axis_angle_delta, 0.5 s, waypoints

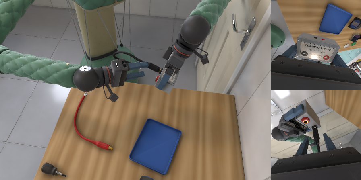R 829 -137 1013, 14 98 -14, -18 -12 -98, 50. L 894 -83 1001, -2 -41 -91, 63 -71 31, 100. Camera 1307 -417 1639, -53 27 -81, 47 88 0

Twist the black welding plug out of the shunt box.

right position: 0.6 4.9 -0.8; rotation: -0.42 -0.91 0.04 0.4
left position: 0.0 0.0 0.1; rotation: -0.56 0.82 -0.05 0.2; gripper: 9.0
